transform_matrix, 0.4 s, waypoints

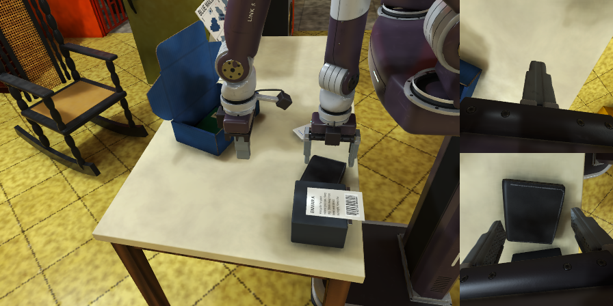R 227 94 58, 0 1 -100, -100 2 0, 94. L 419 189 148, 2 -2 -100, 0 100 -2, 0. Base. Camera 286 726 634, 22 -72 -66, -97 -20 -11
right matrix: -0.018 -1.000 0.000 0.227 -1.000 0.018 0.015 0.094 -0.015 0.000 -1.000 0.058; gripper: 0.094
left matrix: -1.000 -0.001 0.017 0.419 -0.001 1.000 -0.016 0.189 -0.017 -0.016 -1.000 0.148; gripper: 0.000
base: 0.000 0.000 0.000

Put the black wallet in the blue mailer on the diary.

right matrix: -0.248 -0.949 -0.193 0.242 -0.965 0.260 -0.038 0.099 0.086 0.177 -0.980 0.039
left matrix: -1.000 -0.001 0.017 0.419 -0.001 1.000 -0.016 0.190 -0.017 -0.016 -1.000 0.148
